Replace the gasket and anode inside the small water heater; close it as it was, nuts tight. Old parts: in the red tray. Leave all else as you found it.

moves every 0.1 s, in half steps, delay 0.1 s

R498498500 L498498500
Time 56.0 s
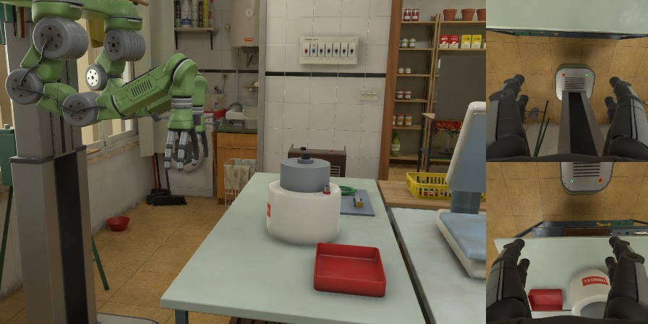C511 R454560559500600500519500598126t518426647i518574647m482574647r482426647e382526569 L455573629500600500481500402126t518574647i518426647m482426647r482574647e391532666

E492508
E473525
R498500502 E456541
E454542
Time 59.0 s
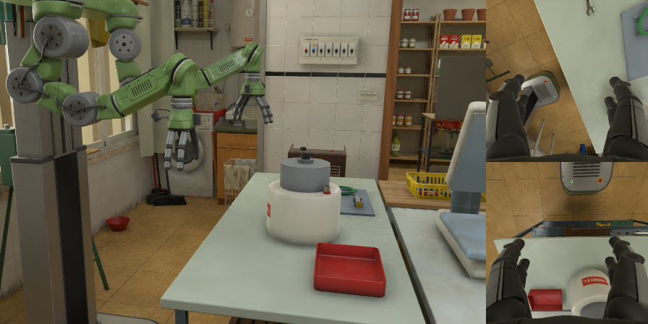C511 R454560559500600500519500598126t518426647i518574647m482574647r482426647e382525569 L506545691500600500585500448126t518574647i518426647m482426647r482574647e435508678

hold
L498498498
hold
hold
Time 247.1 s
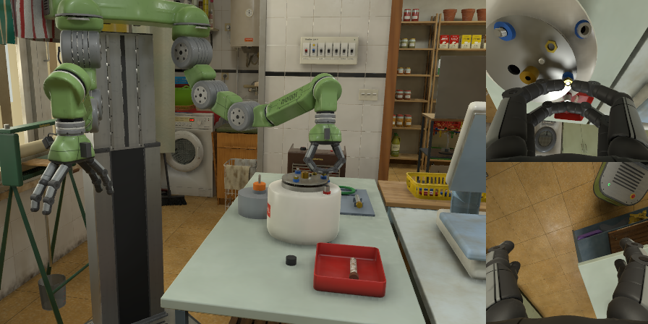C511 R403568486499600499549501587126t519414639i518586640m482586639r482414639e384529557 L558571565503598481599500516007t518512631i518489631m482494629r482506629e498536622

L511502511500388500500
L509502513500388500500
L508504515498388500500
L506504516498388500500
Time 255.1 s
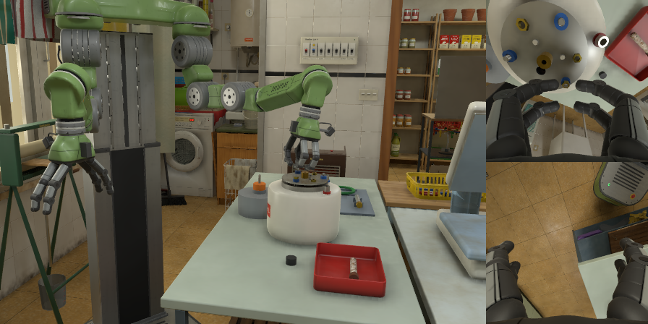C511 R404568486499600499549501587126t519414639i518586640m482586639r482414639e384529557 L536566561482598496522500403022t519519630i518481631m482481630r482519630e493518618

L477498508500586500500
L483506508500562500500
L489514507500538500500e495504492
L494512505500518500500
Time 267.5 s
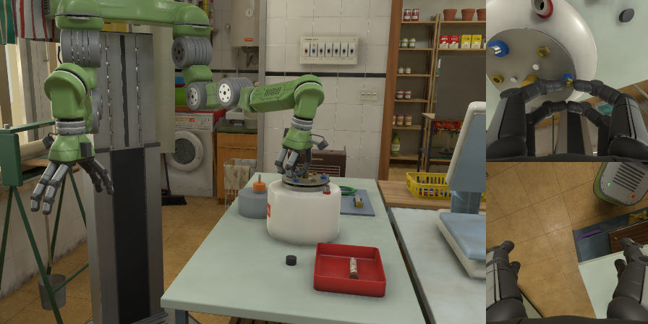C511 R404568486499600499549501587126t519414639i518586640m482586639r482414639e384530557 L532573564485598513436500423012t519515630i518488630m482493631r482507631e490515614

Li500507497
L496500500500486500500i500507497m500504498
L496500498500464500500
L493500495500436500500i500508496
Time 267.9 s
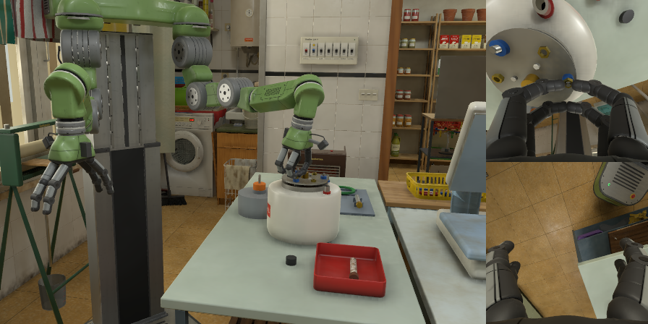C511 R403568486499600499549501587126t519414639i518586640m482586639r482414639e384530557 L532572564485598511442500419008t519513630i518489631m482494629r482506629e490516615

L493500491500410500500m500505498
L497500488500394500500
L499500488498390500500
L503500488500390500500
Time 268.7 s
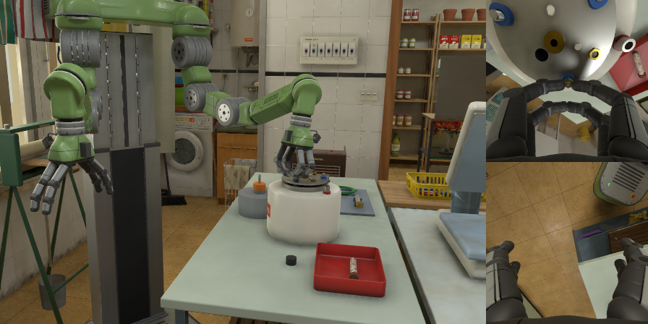C511 R403568486499600499549501587126t519414639i518586640m482586639r482414639e384530557 L532572558488598486576500435008t519513630i518490631m482494630r482506630e488535620

L514500499498390500500
L516500502498390500500
L517500504500388500500
L515500509500388500500
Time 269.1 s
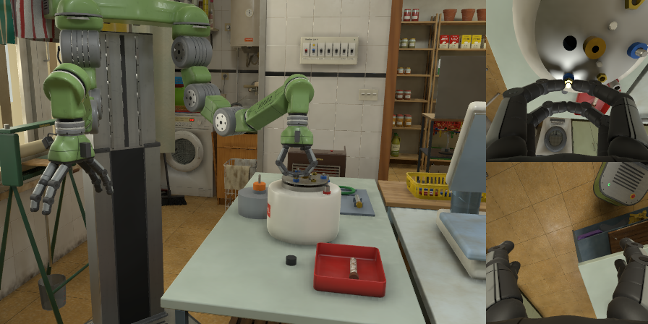C511 R403568486499600499549501587126t519414639i518586640m482586639r482414639e384530557 L535572556500598481600500500008t519513630i518490631m482494630r482506630e486540621

L513500511500388500500
L512500515500390500500
L512500517500390500500
L508500517500390500500
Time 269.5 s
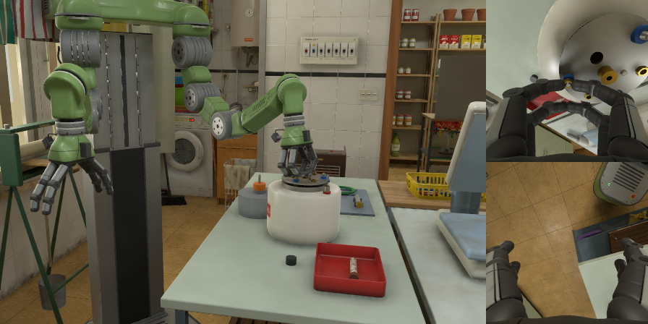C511 R403568486499600499549501587126t519414639i518586640m482586639r482414639e384530557 L538572558514598487568500573008t519513630i518489631m482494630r482506630e484543620

L506500519500390500500
L502500520500390500500
L498500520502390500500
L496500521502390500500
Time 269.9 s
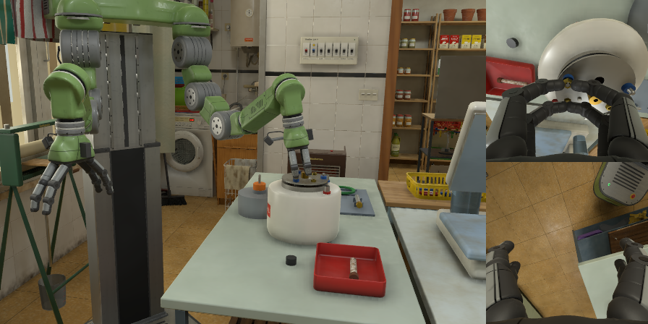C511 R403568486499600499549501587126t519414639i518586640m482586639r482414639e384530557 L540572561519598500494501600008t519512630i518489631m482494630r482506630e484542617

L494500519500390500500
L490500517500390500500
L488500515500390500500
L487500513500402500500
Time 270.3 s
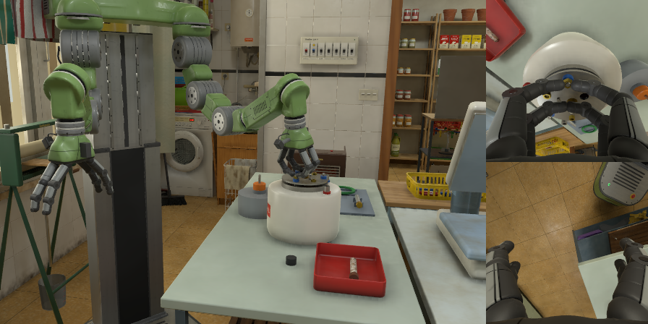C511 R403568486499600499549501587126t519414639i518586640m482586639r482414639e384530557 L538572564512598514423501564008t519512630i518489631m482494630r482506630e486536613

L489500511500418500500t500498499i500509495
L491500509500446500500
Le504480498
L496500504500496502500
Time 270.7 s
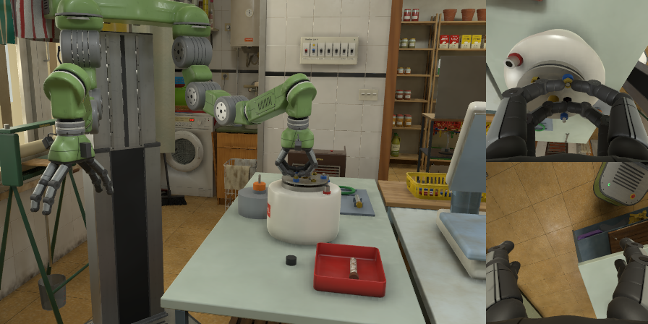C511 R403568486499600499549501587126t519414639i518586640m482586639r482414639e384530557 L536572565502598519400501508008t519512630i518489631m482494630r482506630e487528613

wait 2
Lt500499500i500504498m500502499r500498499
Lt500501500i500500501m500500501r500500501
Li500499500m500499500r500501500
Lt500502500i500498500m500498500r500502500
Lt500503500i500497500m500498499r500502499
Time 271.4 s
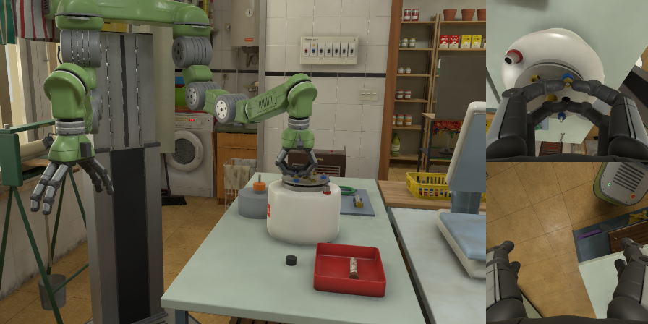C511 R403568486499600499549501587126t519414639i518586640m482586639r482414639e384530557 L536572566501598519400500507009t519513630i518489631m482493631r482507631e488528613

Lt500504500i500496500m500497499r500503499
Lt500505500i500493500m500490500r500509500
Lt500502501i500495500
Lt500501500i500497500r500507501
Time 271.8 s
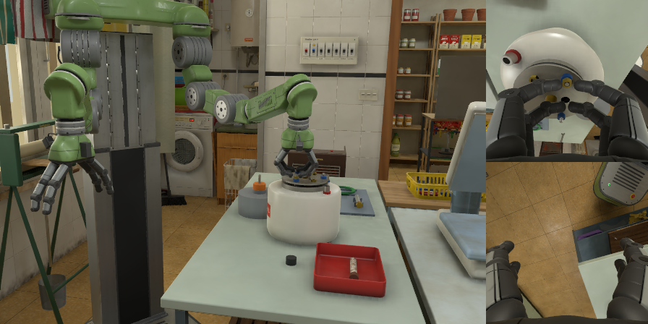C511 R403568486499600499549501587126t519414639i518586640m482586639r482414639e384530557 L536572566501598519400500507019t519518630i518483631m482488630r482513630e488528613

hold
L498498504
hold
L500498504500514500500
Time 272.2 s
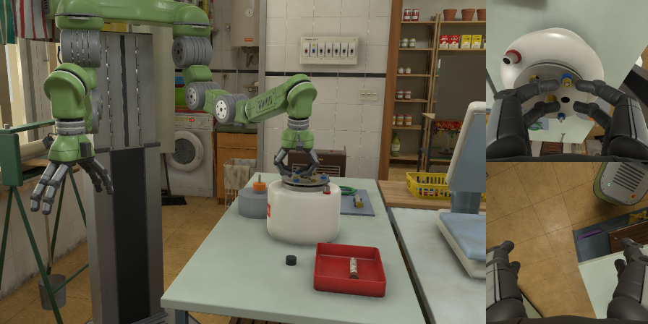C511 R403568486499600499549501587126t519414639i518586640m482586639r482414639e384530557 L536572566501598519400500508021t519518630i518482631m482483630r482518630e488528613

L504498502500538500500
L508498499500568500500e490504503
L510498497500594500500
L512498495500610498500
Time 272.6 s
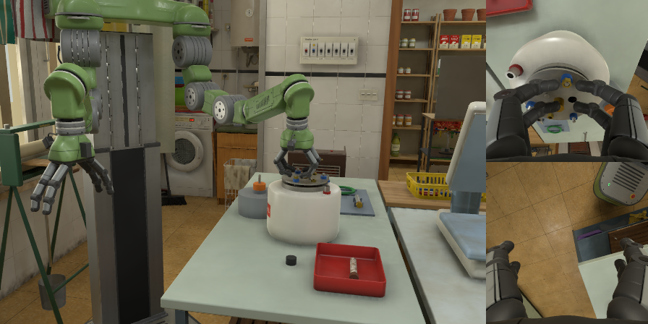C511 R403568486499600499549501587126t519414639i518586640m482586639r482414639e384529557 L538572565510598516414500552021t519518630i518482631m482483630r482518630e485529614

L509500493500614498500
L507498489500614500500
L505498487500614500500
L503500488500614500500
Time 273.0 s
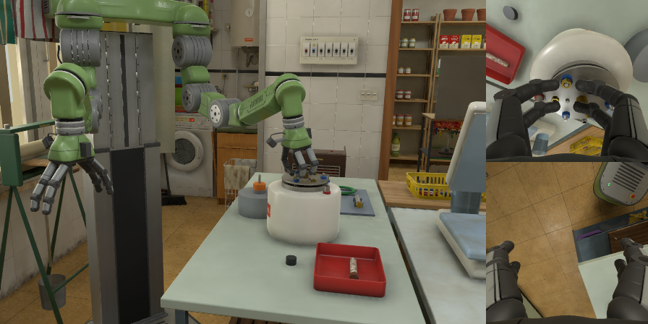C511 R403568486499600499549501587126t519414639i518586640m482586639r482414639e384529557 L540572562519598503482500598021t519518630i518482631m482482630r482518630e482533618

L499500488500612500500
L495498488500614500500
L493498489500616500500
L489498491500616500500
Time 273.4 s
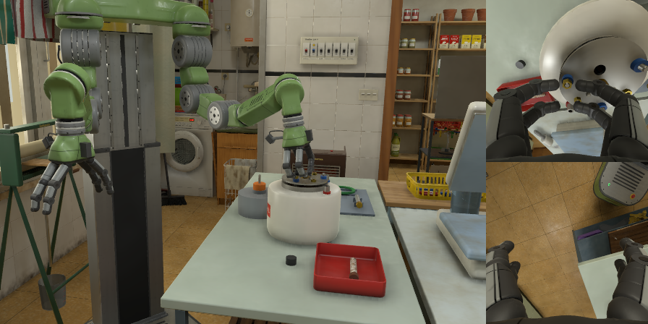C511 R403568486499600499549501587126t519414639i518586640m482586639r482414639e384529557 L539572558515598488562500579021t519518630i518482631m482482630r482518630e482534622

L487500493500614500500
L486500497500614500500
L486498499500614500500
L484498502500614500500
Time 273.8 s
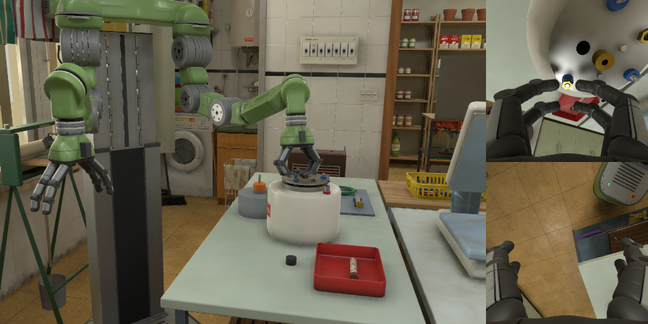C511 R403568486499600499549501587126t519414639i518586640m482586639r482414639e384529557 L536572557503598481599500516021t519518630i518482631m482482630r482518630e483532623

L484498506500614500500
L485498510500616500500
L487498511500616500500
L489498511500604500500
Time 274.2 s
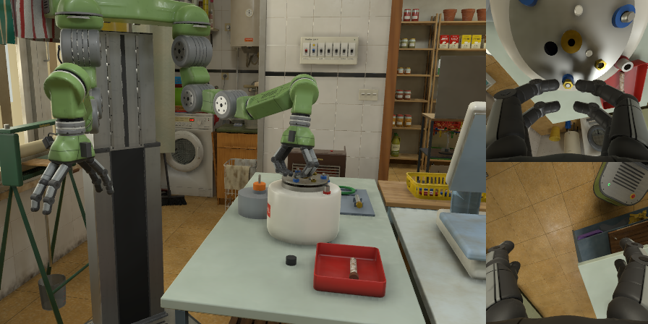C511 R403568486499600499549501587126t519414639i518586640m482586639r482414639e384529557 L532572558486598487570500429021t519518630i518482631m482482630r482518630e487523621

L491498511500584500500
L495498509498556500500
hold
L498498504500506498500
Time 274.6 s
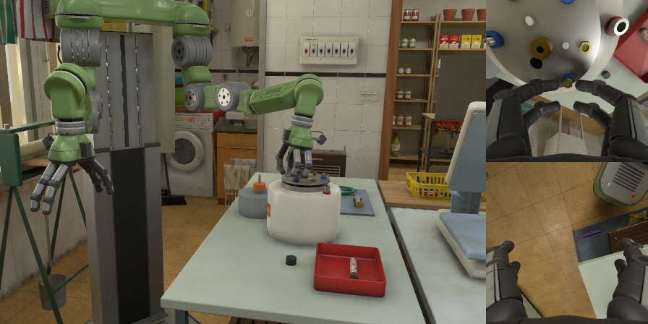C511 R403568486499600499549501587126t519414639i518586640m482586639r482414639e384529557 L531572560482598493535500406021t519518630i518482631m482482630r482518630e489519619

hold
Lt500499501i500501500m500500501
Lt500494501i500505500m500504501r500495501
Lr500495500
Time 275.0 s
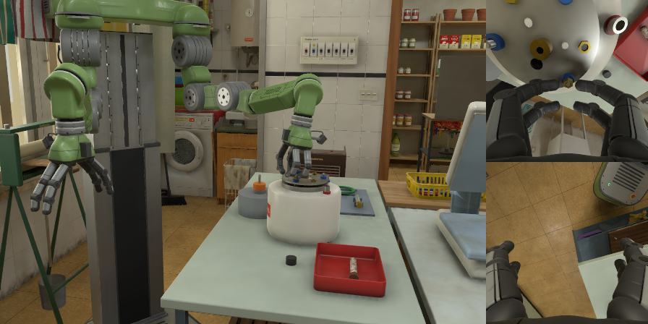C511 R403568486499600499549501587126t519414639i518586640m482586639r482414639e384529557 L531572560483598494534500406020t519518631i518482631m482482630r482518630e489518619

Li500505500m500505500r500495500
Lt500497500i500505500m500506500r500494500
Lt500502500i500505500m500506500r500495500
Lt500502499i500505500m500505500r500495500
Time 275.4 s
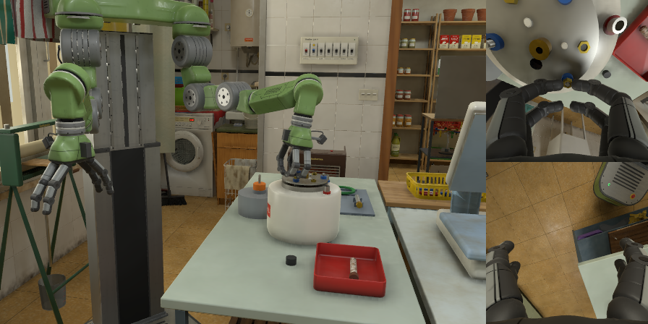C511 R403568486499600499549501587126t519414639i518586640m482586639r482414639e384529557 L531572560483598494534500406009t519513631i518488631m482489631r482510631e489518619

Li500500499m500506499r500495499
Lt500499499i500502499m500501499r500499499
Lt500496499i500505497m500503498r500497498
Lt500495498i500506497m500504497r500496497
Li500507497
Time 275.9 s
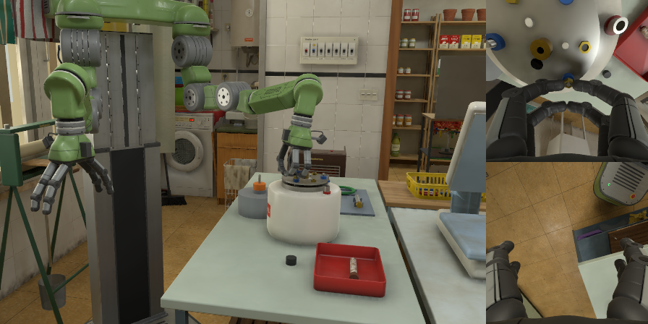C511 R403568486499600499549501587126t519414639i518586640m482586639r482414639e384529557 L531572560483598494534500406008t519513630i518489631m482494630r482507629e489518619

Lm500504498r500496498
L500500500500484500500i500506498m500503499r500497499
L502500498500462500500t499498499i500505498m500501499r500499499
L504500496500434500500r500499500e495522509
L507500493500406500500t500498499m500502499r500498499
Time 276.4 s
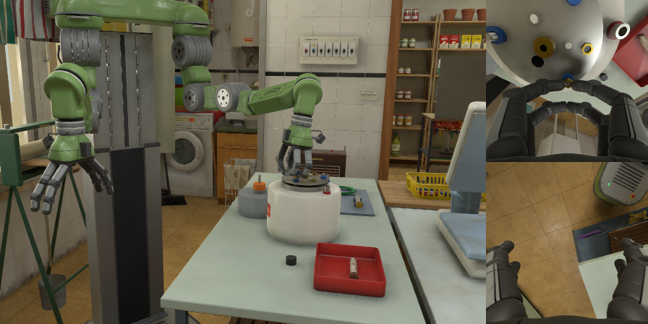C511 R403568486499600499549501587126t519414639i518586640m482586639r482414639e384530557 L532572559484598490551500414008t518513630i518489631m482494630r482507629e488521621

L511500493498390500500t500497499i500506497m500503499r500497499
L514500495498384500500m500504498r500496498
L514500499498384500500i500507496
L516502500498386500500t500496498i500508495m500505497r500495497
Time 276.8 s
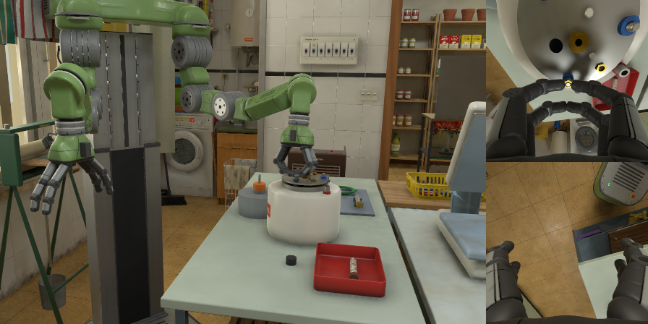C511 R403568486499600499549501587126t519414639i518586640m482586639r482414639e384530557 L534572557496598482597499477008t518513630i518489631m482494630r482506630e484530623

L515502505498386502500
L515500509500386502500i500508496r500496498
L513500513500384500500
L512500515500384500500
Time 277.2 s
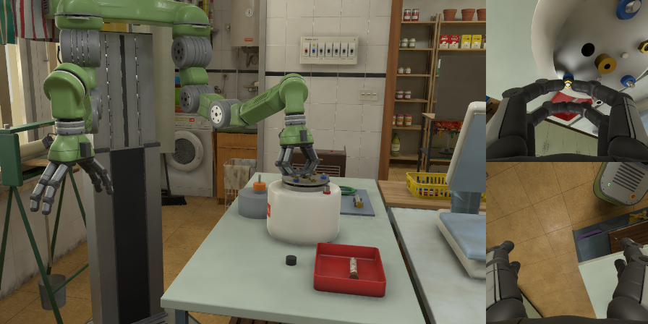C511 R403568486499600499549501587126t519414639i518586640m482586639r482414639e384530557 L538572557511598485582500558008t518512630i518489631m482494629r482506629e482534622

L510502517500384500500e501500486
L506502519500386500500e500494480
L502502520500386500500e504492481
L500502520500386500500
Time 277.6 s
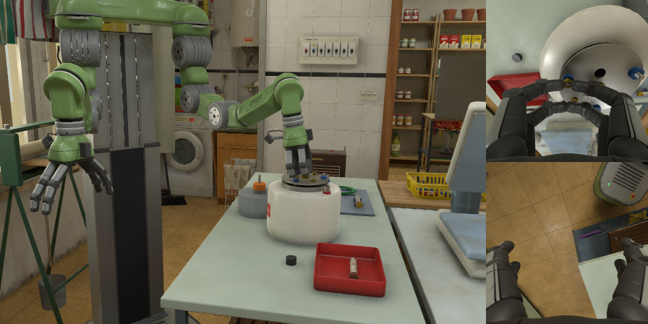C511 R403568486499600499549501587126t519414639i518586640m482586639r482414639e384530557 L540572560519598496521500598008t518512630i518489631m482494629r482506629e482534620

L496502521500384500500
L492502521500384500500
L490502517500384500500
L488502515500386500500
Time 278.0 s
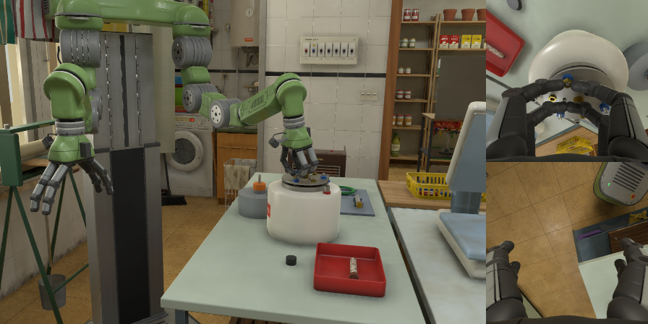C511 R403568486499600499549501587126t519414639i518586640m482586639r482414639e384530557 L539572564515598513432500573007t518512630i518488631m482494629r482506629e485531614

L487502513498398500500
L487502511498416502500
L491500509500444502500
Re502502496 Le504484498
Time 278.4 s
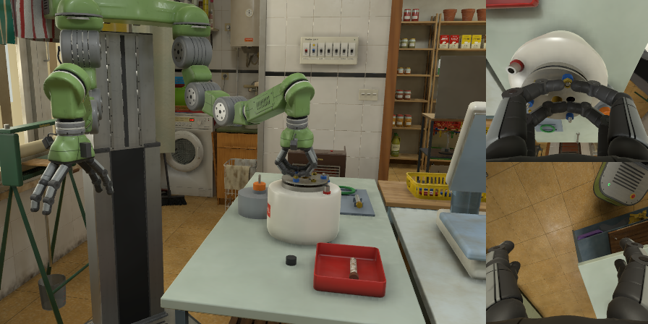C511 R403568486499600499549501587126t519414639i518586640m482586639r482414639e384530557 L536572565504598518402501518007t518512630i518489631m482494629r482506629e487530613

L497502506500494500500
hold
hold
L498498504500500500500
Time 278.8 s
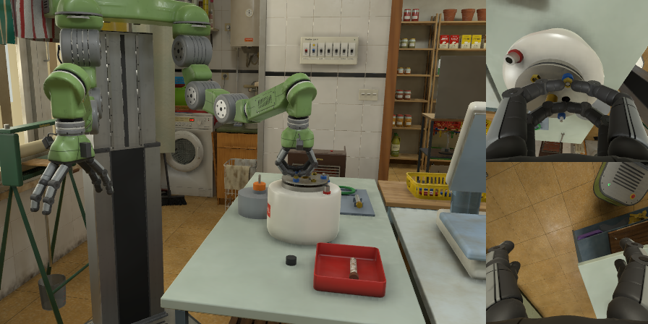C511 R403568486499600499549501587126t519414639i518586640m482586639r482414639e384530557 L536572565502598519400501507008t518512630i518489631m482494629r482506629e487528613

hold
Li499508496
Li499508496
Li499508496
L498498504500500500500i499508496
Li499508496
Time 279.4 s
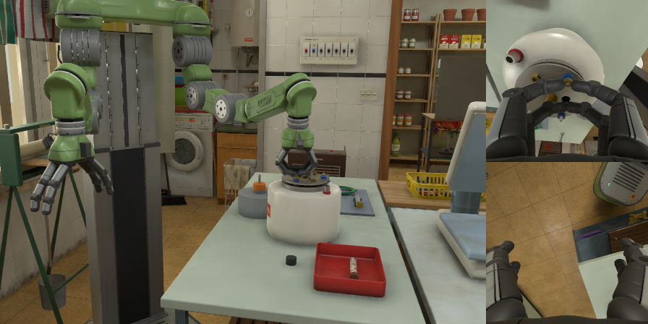C511 R403568486499600499549501587126t519414639i518586640m482586639r482414639e384530557 L536572565502598519400501506007t518512630i518489631m482494629r482506629e487528613

Li499508496
Lm500504498
Lt500498499i500506497m500502499r500498499
Lt500499500i500501500m500500499r500500499
Lt500501500i500499500m500498500r500502500
Lt500502500i500498500m500498500r500502500
Lt500503500i500497500m500497500r500503500
Lt500503500i500497500m500497500r500503500
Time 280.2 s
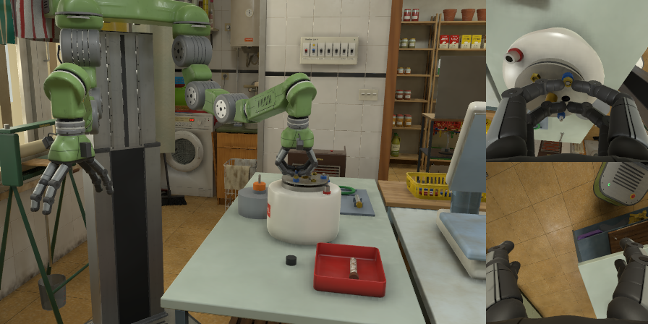C511 R403568486499600499549501587126t519414639i518586640m482586639r482414639e384530557 L536572566502598519400501506011t518514631i518488631m482492630r482508629e487528613

Lt500505500i500494500m500491501r500509501
Lt500503500
Lm500493501
hold
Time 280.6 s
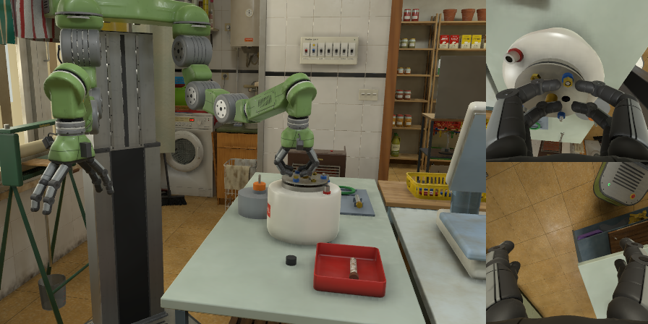C511 R403568486499600499549501587126t519414639i518586640m482586639r482414639e384530557 L536572566502598519400501506020t518518631i518482631m482484630r482516630e487528613

hold
Lr500501500
L500498502500508502500
L502500502500532502500
L504502502500558500500
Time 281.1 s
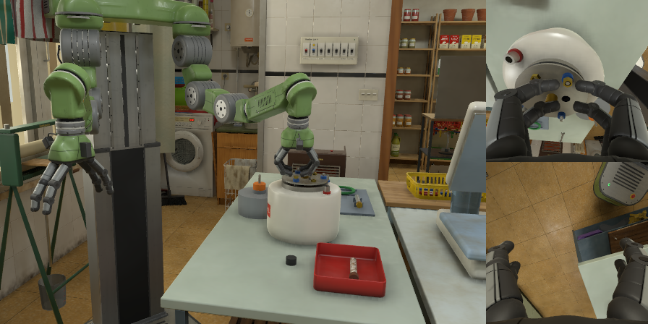C511 R403568486499600499549501587126t519414639i518586640m482586639r482414639e384530557 L536571566502598519400501508021t518518631i518482631m482482631r482518630e487527613

L508502499500586500500
L510498497500604500500
L509498493500612500500
L509498491500614500500
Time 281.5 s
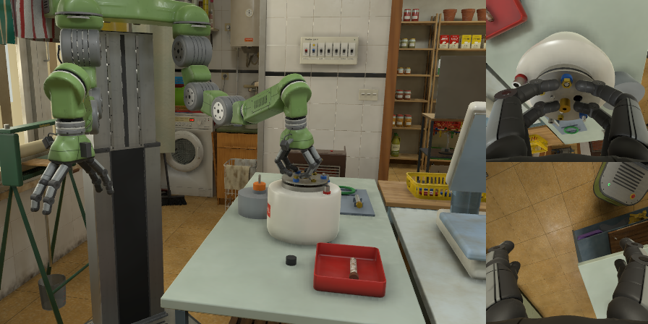C511 R403568486499600499549501587126t519414639i518586640m482586639r482414639e384530557 L538572565512598515422500562021t518518631i518482631m482482631r482518631e485530615

L507498489500614500500
Re502502498 L503498488500614500500e490504521
Re502504498 L501498488500614500500e492500521
L497500488500614500500
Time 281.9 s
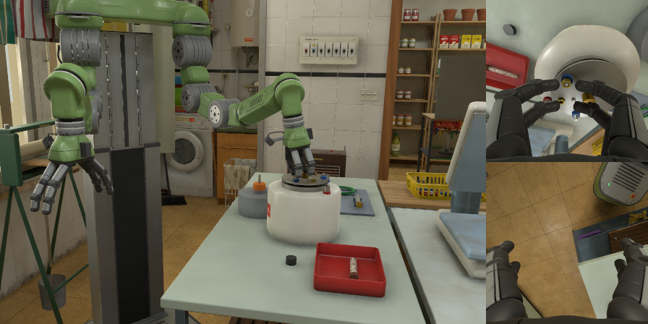C511 R403568486499600499549501587126t519414639i518586640m482586639r482414639e384530557 L540572561519598499505500600021t518518631i518482631m482482631r482518631e482532620

L493500489500616500500
L491498489500614500500
L487500493500614500500
L485500495500614500500
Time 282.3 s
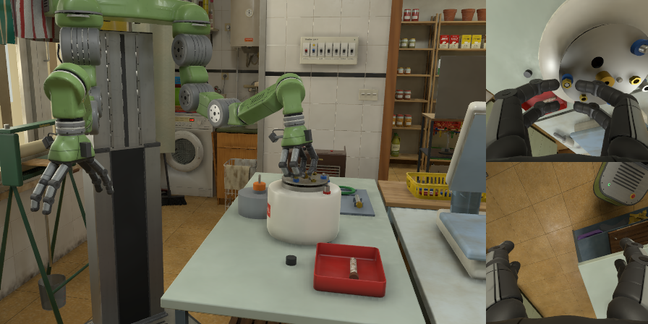C511 R403568486499600499549501587126t519414639i518586640m482586639r482414639e384530557 L538572558512598486578500562021t518518631i518482631m482482631r482518631e482532623

L486498497500614500500
L484498502500614500500
L484498504498614500500
L485498508498616500500
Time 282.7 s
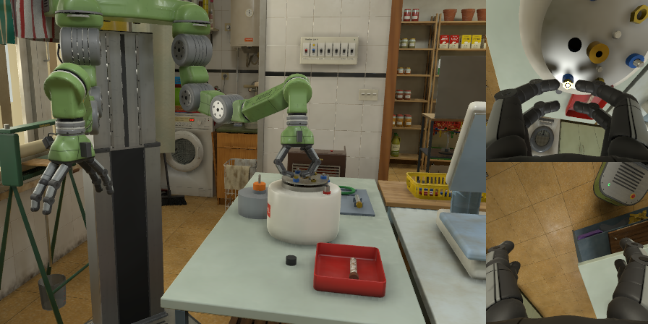C511 R403568486499600499549501587126t519414639i518586640m482586639r482414639e384530557 L534572557497598482598500483021t518518631i518482631m482482631r482518631e485527623

L487498509500616500500
L487498511500610500500
L491498511500592500500
L495498511500568498500
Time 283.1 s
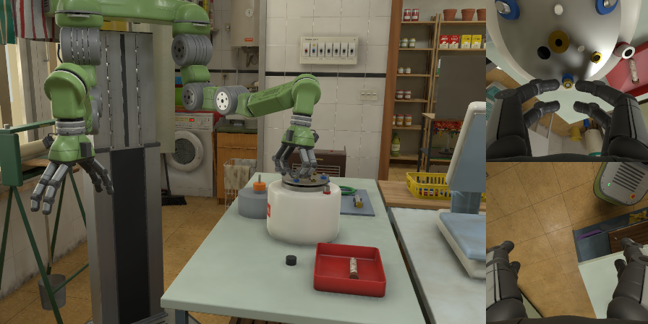C511 R404568486499600499549501587126t519414639i518586640m482586639r482414639e384530557 L532572559484598490555500416021t518518631i518482631m482482631r482518631e488519620

L497498508500536498500
L496498504500512500500
hold
hold
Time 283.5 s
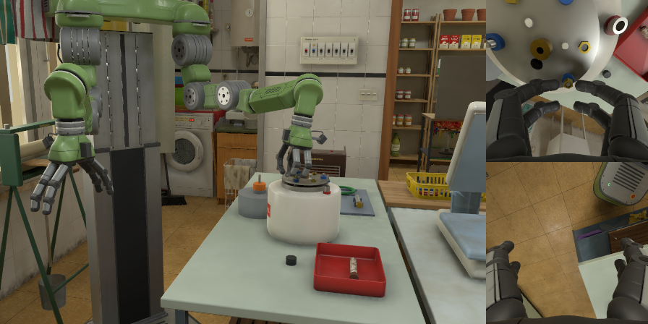C511 R403568486499600499549501587126t519414639i518586640m482586639r482414639e384530557 L531572560482598494534500406021t518518631i518482631m482482631r482518631e489517619

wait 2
L500500502
hold
L500498502
hold
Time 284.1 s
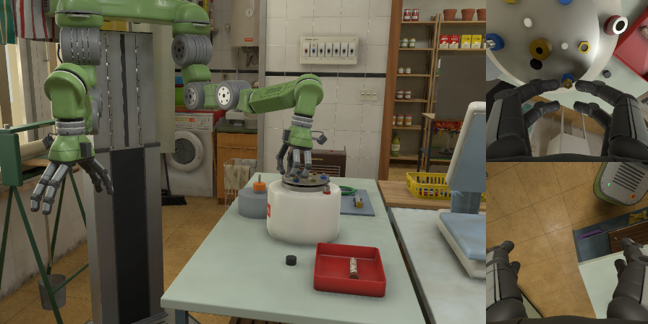C511 R403568486499600499549501587126t519414639i518586640m482586639r482414639e384530557 L531572560482598494534500406021t518518631i518482631m482482631r482518631e489517619

hold
Lt500499500i500502499m500501500r500499500
Lt500495500i500506499m500505500r500495500
Lt500495500
Lt500496500i500505500m500505500r500495500
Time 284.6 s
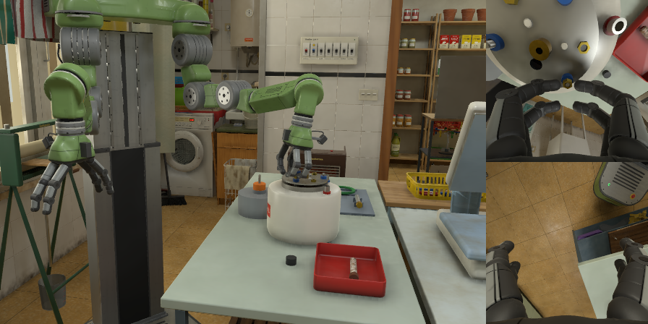C511 R403568486499600499549501587126t519414639i518586640m482586639r482414639e384530557 L531572560482598494534500406013t518515631i518486630m482485631r482515631e489517619

Lt500497500i500505500m500505500r500495500
Lt500497500i500505500m500505500r500495500
Lt500502500i500499500m500505500r500495500
Lm500505500r500495500
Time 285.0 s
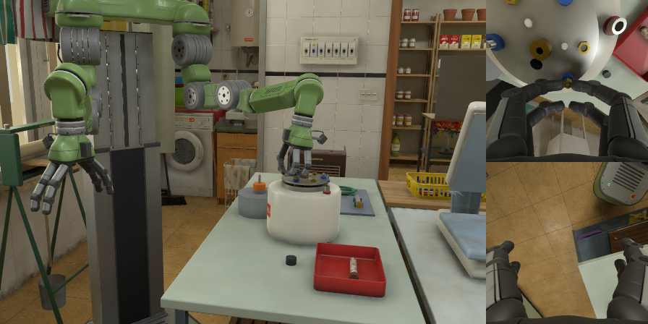C511 R403568486499600499549501587126t519414639i518586640m482586639r482414639e384530557 L531572560482598494534500406009t518513631i518488631m482490631r482510631e489517619

Li500499499m500505500r500495500
Lt500497499i500504499m500502499r500499499
Lt500494498i500508497m500504497r500496497
Lm500504496
